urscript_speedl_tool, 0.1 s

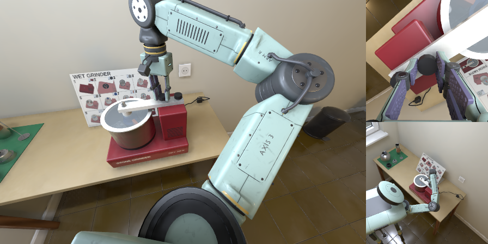R -79 274 399, 1 100 0, -92 1 38, 30. Base. Head 8 47. Camera 1346, 0 73 68, 100 0 0

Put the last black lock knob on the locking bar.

speedl(in_tool([0.000, 0.000, 0.000, 0.01, 0.01, 1.92]), a=5)
rq_move(216)
set_base([0.000, 0.000, 0.00])
set_head([0.00, 0.00])
